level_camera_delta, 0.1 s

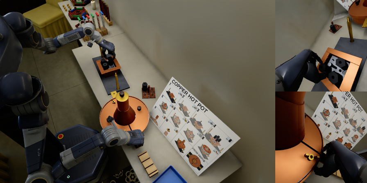R -17 912 379, 2 100 1, 91 -2 41, 37, tips 15 11 124, 15 83 126, 7 43 74, -10 40 66, -22 39 60. L -202 844 967, -2 100 0, -99 -2 11, 19, tips 15 -23 124, 16 -70 125, 6 -45 63, -10 -42 56, -22 -42 51. Base. Camera 1741, 0 79 62, 100 1 0

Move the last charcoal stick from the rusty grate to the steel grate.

R500500500500500500499t500500500i500500500m500500500r500500500l501500500 L500477499500499500503t500502500i499498500m500501504r500500503l500501503 B500500500
